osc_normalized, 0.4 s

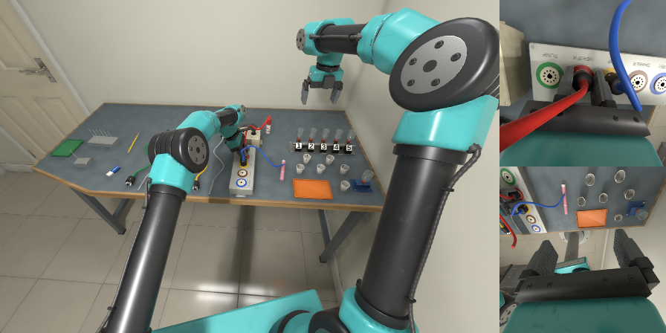R 638 -391 1159, 0 0 -100, -17 -98 0, 94. L 734 -138 869, -16 -46 -87, -94 34 0, 31. Camera 48 -17 1502, 67 -14 -72, -21 -98 0

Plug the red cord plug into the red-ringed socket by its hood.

[0.000, 0.000, 0.000, 0.000, 0.000, 0.000, -1.00, 0.003, 0.006, 0.078, 0.000, 0.000, 0.000, 0.96]
